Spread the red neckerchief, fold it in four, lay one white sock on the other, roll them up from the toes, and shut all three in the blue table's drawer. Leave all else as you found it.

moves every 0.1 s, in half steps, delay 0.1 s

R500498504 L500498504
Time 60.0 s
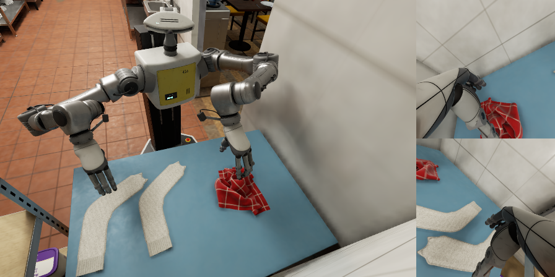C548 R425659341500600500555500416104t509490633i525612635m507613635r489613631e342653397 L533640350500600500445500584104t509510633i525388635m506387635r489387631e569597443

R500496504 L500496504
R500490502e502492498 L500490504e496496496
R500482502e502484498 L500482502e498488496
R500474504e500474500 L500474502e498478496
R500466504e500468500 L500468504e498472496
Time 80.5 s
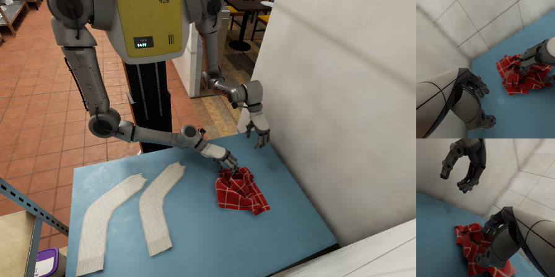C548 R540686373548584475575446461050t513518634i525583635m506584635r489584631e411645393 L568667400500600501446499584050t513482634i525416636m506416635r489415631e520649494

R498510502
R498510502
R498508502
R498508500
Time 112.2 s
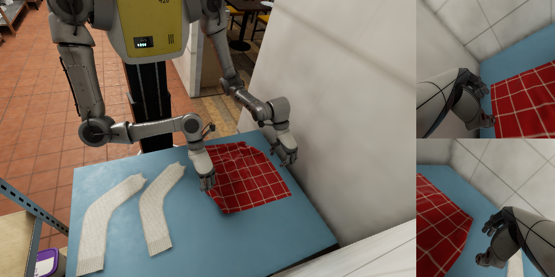C548 R515670347499600500544500410045t514520634i525582635m506582635r489581632e417635373 L595670376500600500442500581044t514480634i525419635m507419635r489418631e544641473

R573524451500502498500t500502500m500498500e569472483 L537522429t500495500i500502500m500501500
R579524448500504498500t500503500m500498500e577466483 L539522425t500500501
R577524449t500508498i500495499m500496499 L535522427498498500500t500498500m500501500
R565532457t500501500i500499500m500499500 L530530440t500492498i500506499m500503499
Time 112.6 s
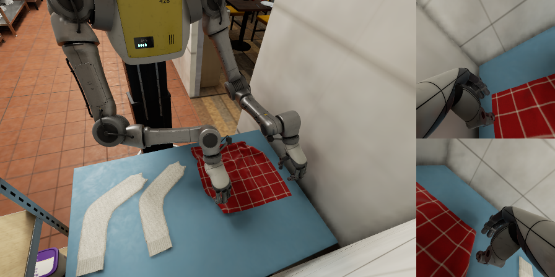C548 R533677335499600501542501409035t515527633i525577635m506579635r489579631e432629370 L604676359499600500441499581040t514477634i525421635m507420635r489420631e549637459

R550542466498502498500t500498500m500499500 L523542452t500499499i500499500m500499500
R527548482t499495501 L512548473t500502500i500499500m500501500
R508546495 L501544490
R498530500 L496528502
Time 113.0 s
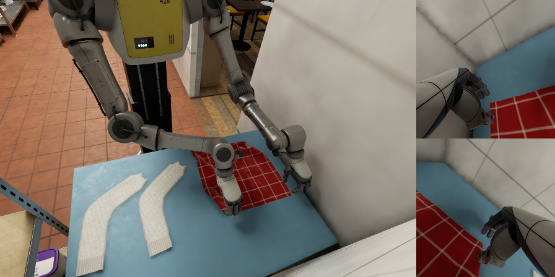C548 R539687331499600500541501409039t514523634i525578635m506579635r489579631e441626373 L607686354499600500441499581040t514477634i525421635m507421635r489420631e550634451

hold
L496500502500500498500
hold
R498500500 L498500500
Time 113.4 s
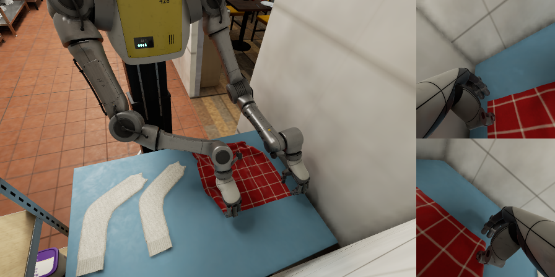C548 R539687331499600500541500409039t514523634i525578635m506579635r489579631e441626373 L607687354500600500441500581040t514477634i525421635m507421635r489420631e549635452

R498510498 L500510496
R498522496500500498500 L500524494
R497530492 L502532494500498498500
R499530492 L502530494
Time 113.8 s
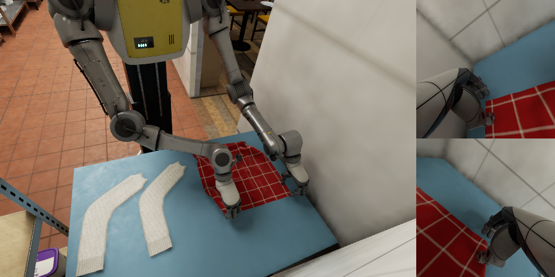C548 R539691330500600500541500409039t514523634i525578635m506579635r489579631e442626374 L607691353500600500441500580040t514477634i525421635m507421635r489420631e548634450

R500526494 L502526494
R500518496 L500520496
R498508498 L498510500
R496504500
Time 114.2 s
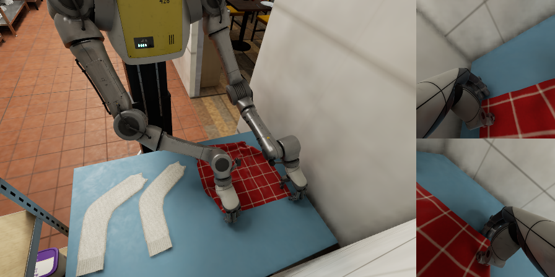C548 R539695329500600500541500409040t514522634i525578635m506579635r489579631e444626375 L608695352500600500440500580040t514477634i525421635m507421635r489420631e548634447

Lt500497500i500501500r500503500
Lt500493499i500503500m500501500r500505500
Rt500502500i500498500m500499500r500498500 Lt501489498i499506499m500503500
R496504500t501505500i500495500m500495500r500495500 Lt501485497i499508499m500504499r500503500
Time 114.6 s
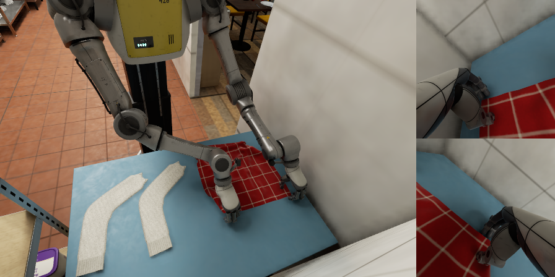C548 R539695329500600500541500409039t514523634i525577635m506578635r489578631e445626375 L608696352500600500440500580030t515469633i524424635m507423635r489425631e548634447

R496504502i500495500r500495500 Lt500488498i499508499m500504500r500502500
Rt501505500i500495500m500495500r500495500 Lt500492498i500506499m500504499r500503500
Rt501505500i500495500m500495500r500495500 Lt499495499i500505499m500504500r500504500
Ri500495500m500495500r500495500 Lt499496499i500504499m500504499r500504500
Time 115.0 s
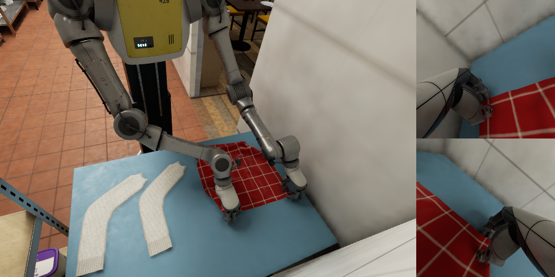C548 R540695329500600500541500409028t515526634i525571636m506571635r489571631e444626375 L608696352501600500440501580013t517460631i524432633m506428634r489429631e548634447

Rt501505500i500495500m500495500r500495500 Lt499497500i500503500m500503500r500503500
Rt501505500i500495500m500495500r500495500 Lt499497500i500503500m500503500r500503500
Rt501505500i500495500m500495500r500495500 Lt499497500i500503500m500503500
Rt501505500i500494500m500495500r500494500 Lt499497499i500503500m500503500r500503500
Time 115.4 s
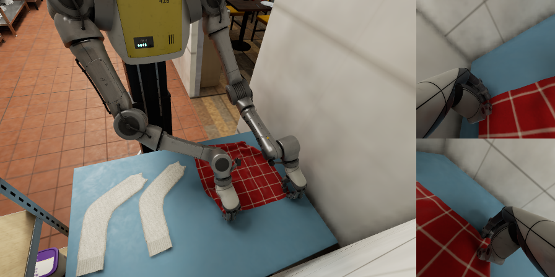C548 R540695329500600500541500409020t515530634i525565636m506566635r489566632e444626375 L608696352501600500440501580007t518457631i524435633m506431634r489432631e548634447

Rt501505500i500494500m500495500r500494500 Lt499497499i500503500m500503500r500503500
Rt501506500i500494500m500495500r500494500 Lt499497499i500503500m500503500r500503500
Rt501506500i500494500m500495500r500494500 Lt499497500
Rt501506500i500494500m500495500r500494500 Lt499498500i500502500m500502500r500502500
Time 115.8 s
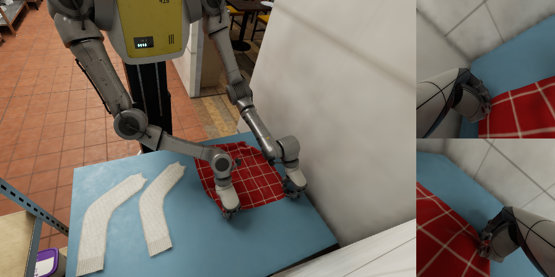C548 R540695329500600500541500409008t516535635i525558636m506559635r489558632e444626375 L608696352500600500440500580001t518453630i524439633m506434634r489435631e548634447

Rt501506500i500494499m500495500r500494500 Lt499498500i500502500m500502500r500502500
Rt501506500i500494499m500495500r500495500 Lt499497499i500503499m500502500r500503500
Rt501506500m500495500 Lt499497499m500502500
Rt501504499i499499500m500499499 Lt499497499i500503499m500502500r500502500
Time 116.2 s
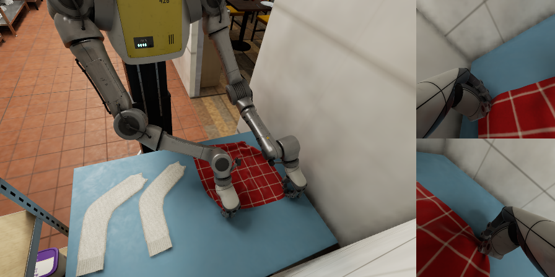C548 R540695329500600500542500409000t516538635i525552635m506554636r489552632e444626375 L608696352500600500440500580000t518452630i524440633m506437634r489438631e548634447

Rt501511497i498495498m500496498 Lt499497500
Rt502517494i497492496m500495497 Lt499497499m500501500
Rt502520493i497489495m500493497 Lt499496499i499503499m500501500r500501500
R494506500t502519494i498490496 L496498502t499496499i499504499m500502500r500502500
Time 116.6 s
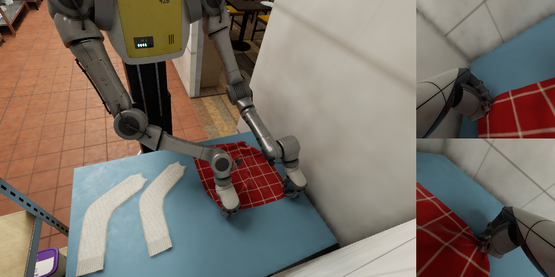C548 R540695329500600500541500409000t517541635i525553635m507554635r489551632e444626375 L608696352500600500440500580000t519451630i524440633m506438634r489439631e548634447

Rt502518494 Lt499496499
R494506502t502518494 Lt499496499
Rt502518494 L496500502t499495499i499505499m500501500r500501500
R494506502t502518494 Lt499495498
R492506503t502518494 L496500504t500495498i499506499m500501500r500501500
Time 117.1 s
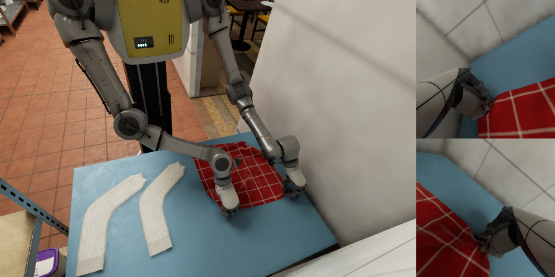C548 R540695330500600500541500409000t517541635i526552635m508554636r489551632e444626375 L607696352501600500440501580000t519451631i524440634m506440634r489441631e548634448

R492506505t502518494 Lt500494498m500502500r500502500
Rt502518494 Lt500494498
Rt502518494 L496502504t500494498i500507498
R494506502t502518494 Lt500493497m500502499r500501500
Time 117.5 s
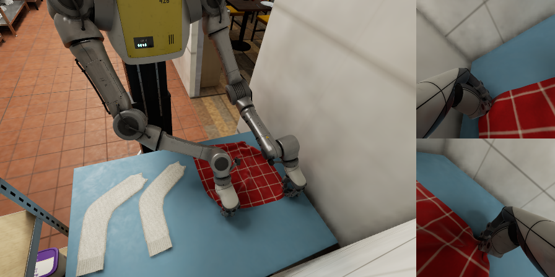C548 R539695330501600500541499409000t517541635i527553635m508554636r489551632e444626375 L607696353501600500440501580000t519451631i524440635m506442634r489443631e548634448

R494506504t502518494 L496502504t500493497
Rt502518494 Lt500493497i499507497
Rt502518494 L494502502t500493497m500501500r500501500
R494506502t502518494 Lt500493497
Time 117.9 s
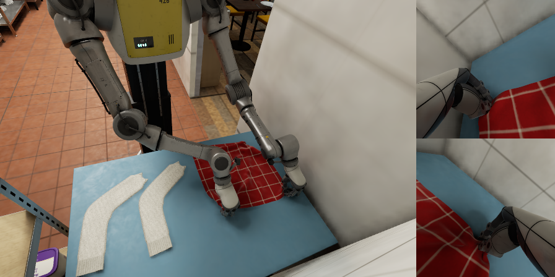C548 R539695330500600500541499409000t517542635i527553635m508554636r489551632e444627376 L607696353501600500440501580000t519451631i525441635m506442633r489444631e547635449

Rt502518494 Lt500493498
Rt502518494 Lt500493498
R498498500t502518494 L498498500t500493498
Rt502518494 Lt500493497i498507498
Rt502518494 Lt500492497m500502500
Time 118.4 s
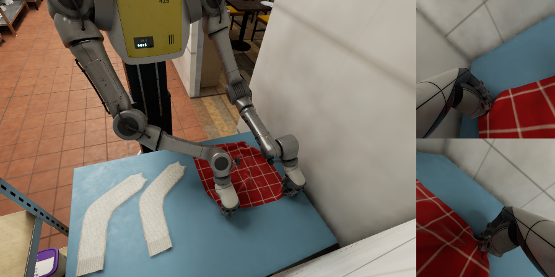C548 R539695330500600500541500409000t517542635i527553635m508554636r489551632e444627375 L607696353500600500440500580000t519451632i525441635m506442634r489445631e547635449

Rt502518494 Lt500492497
Rt502518493 Lt500492496i499508497m500502499r500501500
Rt502518493 L498498502t500491497
R498478498498496498500t502518494 L498478500498500498500t500491497
R498450496496492498500t502518494 L498446496496500496500t500491497
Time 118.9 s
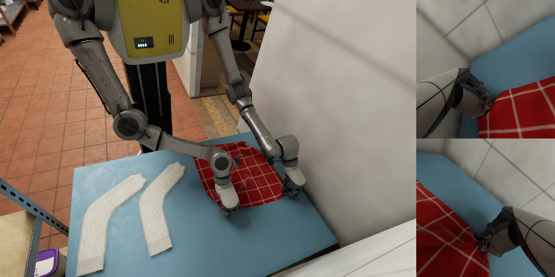C548 R539695330500600500542500409000t517542635i527553635m508554636r489551632e443627375 L607695353500600500440500580000t519451632i525441635m507443634r489446631e547635449

R498420494494488496500t502518494 L499414492494500494500t500491496
R499402492492486495500t502518494 L499398492494500494500t500491496
R501394486492486495500t502518494e479480457 L499392488494500494500t500492496
R503392480492486495500t502518494e485472453 L501390482492500495500t500492496
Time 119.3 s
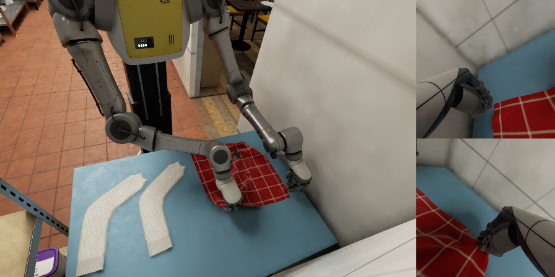C548 R540678328504600495549493413000t517542635i527553635m508554636r489551632e437625368 L608678352504600495440506580000t519450632i525441635m507443634r489446631e549635451

R504390474492486495500t502518493e489468453 L502390476492500495500t500492497r500499500
R504392472492488495500t502518493e493468456 L504392474492500495500t500491497
R504392470491488493500t502518493e497464458 L504392472492500495500t500496499i499506498m500501500
R504394470493488492500t502518494e497462458 L504390474491500493500t499503501i499502500m500499501
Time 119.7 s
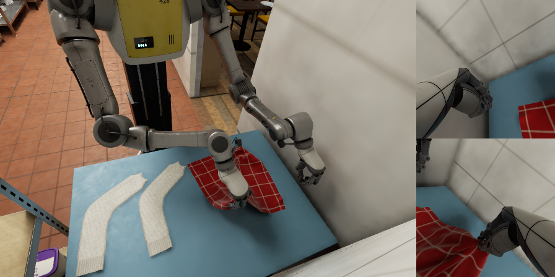C548 R541656322508599489556486419000t517542635i527553635m508554636r489551632e434619359 L609656346508599489441514579000t519451632i525441635m507443634r489445631e553631448

R504392470493488492500t502518494e499458458 L502390474491500493500i500501500
R504392470491488493500t502518494e501456458 L500392472491500493500
R504392468491488493500t502518493 L502392472492500495500i500502499
R504392470491488493500t502518493 L504392472492500495500t500496499i499504499m500501500
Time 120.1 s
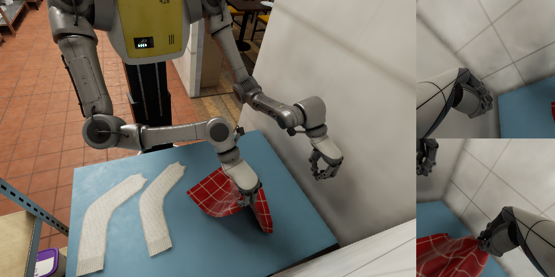C548 R543632315515597484563478426000t517542635i527553635m508554636r489551632e433611351 L610631339513597482441522578000t518454633i525441635m507442635r489445631e557625441

R502392470491488493500t502518493 L504392474491500493500t501490496i498507497m500502499
R502392472491488493500t502518494 L502392474491500493500t501489496i498508497m500503499
R502398472491488493500t502518494e501444464 L500396474491500493500t500498500i499503499m499500500
R502402474492488495500t502518494 L500402474492502495500t499501501i500502500m500499501
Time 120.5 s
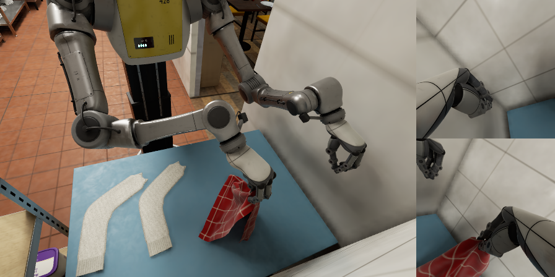C548 R545610308522595479568470433000t517542635i527553635m508554636r489551632e433601344 L612610333518595476443530576000t518452633i524442635m506443634r489445631e561617433

R500418478494490494500t502518493 L501420480494502494500t500501500i500501499m500499500
R501436484496492494500t502518493 L501436486494500496500i500502499
R499462490t502518493 L499460492t500498499i500503499m500501500
R498482496t502518494 L498482498498500498500t500498500
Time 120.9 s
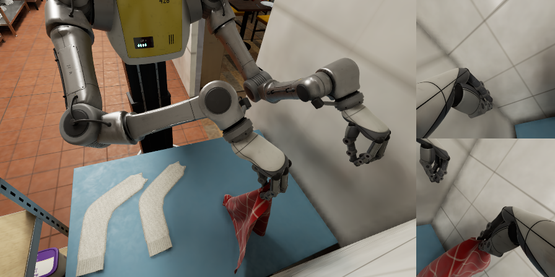C548 R546597305526594478571466438000t517542635i527553635m508554636r489551632e433594340 L613597330520594473444534575000t518454633i525442635m506443635r489445631e564610428

R498496500t502518494 L498496502t500498500
Rt502518494 Lt500498500
Rt502518493
R496498502t502518493
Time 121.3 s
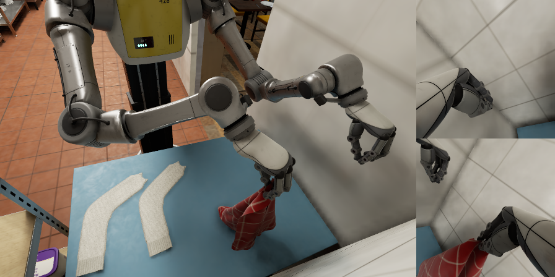C548 R546596304526594478571466438000t517542635i527553635m508554636r489551632e434593340 L613596329521594472444535575000t518454634i525442635m506443635r489445631e564610428

Rt502518493 Lt500498499
R494496502t502518494 L494498502t500498499
Rt502518494 Lt500498499
Rt502518494
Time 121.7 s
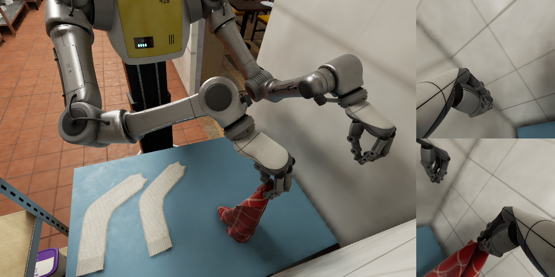C548 R545596304526594478570466438000t517542635i527553635m508554636r489551632e433594340 L613596330521594472444535575000t518454634i525442635m506443635r489445631e564611428

Rt502518493
Rt502518493
Rt502518493
Rt502518494
